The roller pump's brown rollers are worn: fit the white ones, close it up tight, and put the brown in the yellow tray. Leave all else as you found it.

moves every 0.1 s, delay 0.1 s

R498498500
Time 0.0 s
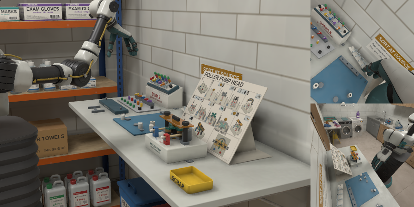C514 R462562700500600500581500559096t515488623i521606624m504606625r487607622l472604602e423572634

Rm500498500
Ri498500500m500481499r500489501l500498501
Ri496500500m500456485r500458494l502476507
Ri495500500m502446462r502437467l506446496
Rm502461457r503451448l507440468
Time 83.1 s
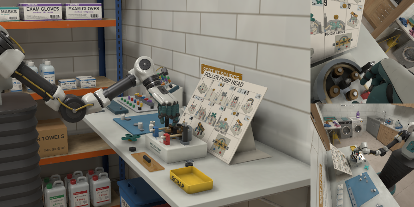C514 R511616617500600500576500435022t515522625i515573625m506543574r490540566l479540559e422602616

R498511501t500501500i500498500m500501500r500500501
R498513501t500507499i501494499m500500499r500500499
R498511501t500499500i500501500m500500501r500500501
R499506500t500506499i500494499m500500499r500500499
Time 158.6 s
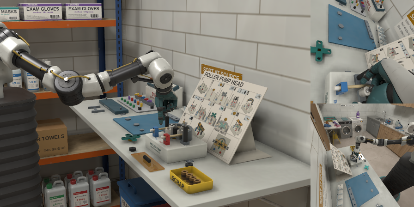C514 R505614623500600499518501598025t515520624i515575626m506544574r490540566l479539559e424578592

R458509537501505500500
R453516542501506501500
R452523543501506501500
R457528539501506500500
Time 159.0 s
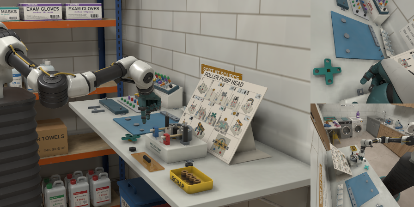C514 R488619638500600499525501597025t515520624i515575626m506544574r490540566l479539559e414575577

R468528530501504500500
R480523519501503500500
R490514510
R496505504
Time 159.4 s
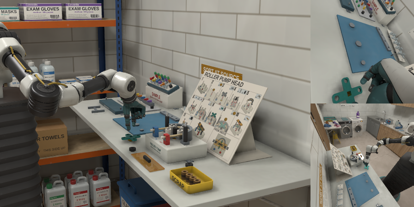C514 R475630651500600500531500595025t515520624i515575626m506544574r490540566l479539559e408584576

hold
hold
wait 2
R501499500
R502499501
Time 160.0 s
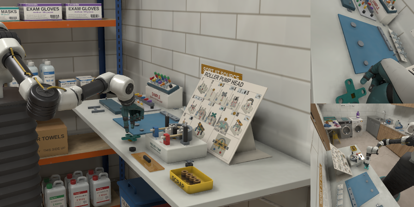C514 R474632651500600501532499595025t515520624i515575626m506544574r490540566l479539559e407586577

R501499501
hold
hold
R499500501
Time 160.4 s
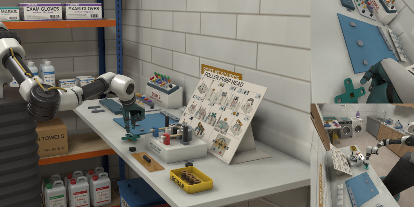C514 R474632651500600501532500595025t515520624i515575626m506544574r490540566l479539559e407587577

R499507501
R499515502
R499519502
R500518501499500500500
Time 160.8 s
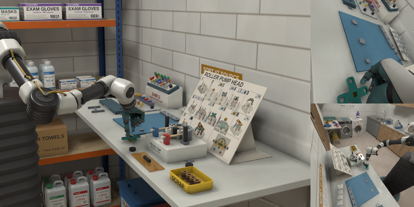C514 R474635651500600501532500595025t515520624i515575626m506544574r490540566l479539559e406590579

R499510501
R499503501
hold
hold
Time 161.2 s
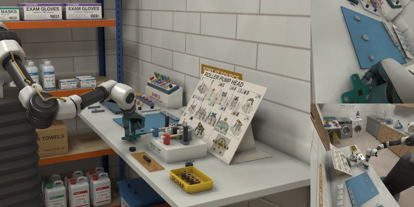C514 R474641652500600500531500595025t515520624i515575626m506544574r490540566l479539559e404595582

Rt499504501i500494500
hold
Rt500504500i500494500
Rt500505500i500494500
Rt501505499i501494499
Rt501511497i502489497m500500497r500500498l500500498
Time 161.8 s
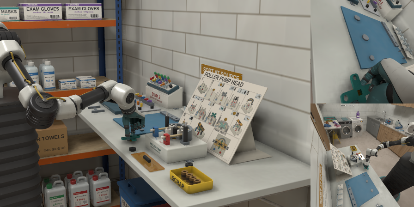C514 R474641652500600500532500595019t515523625i515570626m506544574r490540566l479539559e404595582

Rt501518495i502483495r500500497
Rt501518495i502483495m500500497r500500497l501500497
R500496501i502483495m500500497r500500497
R501485500m500500497r500500497l501501498
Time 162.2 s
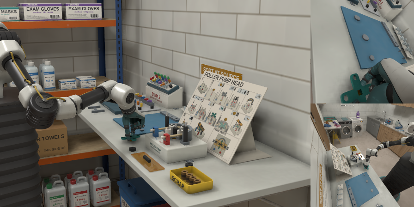C514 R474641652500600500532500595016t515525624i515568625m506544571r490540563l479539557e404595582

R503471498m500500497r500500497l500500498
R512456492m500500497r500500497l500500498
R522445485
R534442477m500500497r500501497l500501498
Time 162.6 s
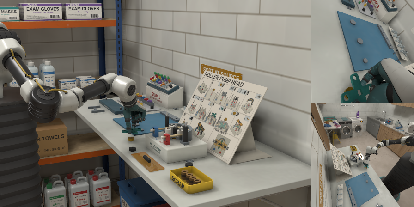C514 R477631650500600500531500595016t515525624i515568625m506544567r490540560l479540554e408586578

R541447472
R545458470500501500500m500500497l500501498
R546466468
R543479470m500501498r500501499l500501499
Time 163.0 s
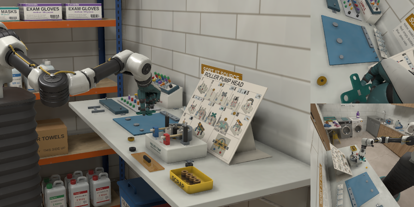C514 R493609638500600500532500595016t515525624i515568625m506544564r490541557l478541552e417575580

R537492475
R534499477
R530505479r499502499
R523512483
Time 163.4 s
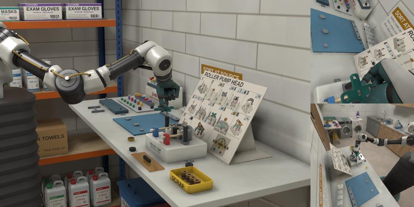C514 R510604626500600501532500595017t515525624i515568625m506545562r490542556l478542551e428576597

R518518487
R510515492
R503508497
R499503499
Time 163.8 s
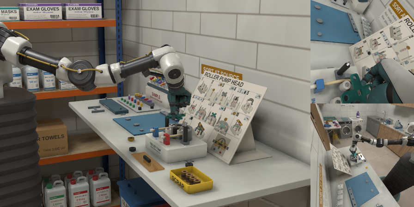C514 R519610620499600501532499595017t515525624i515568625m506545562r489543556l478542551e436569609

hold
hold
hold
hold
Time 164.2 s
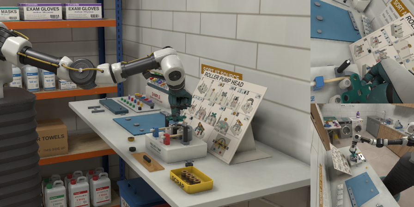C514 R519611620500600500532500595017t515525624i515568625m506545562r489543556l478542551e436569610

R496498501
R494498501
hold
hold
hold
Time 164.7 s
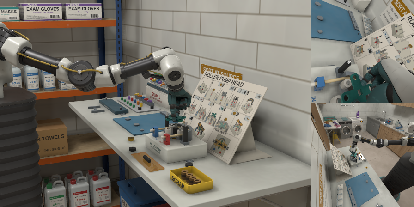C514 R519612620500600499532501595017t515525624i515568625m506545562r489543556l478542551e435570609

hold
R497503500500502500500
R497509500500503500500
R497512499
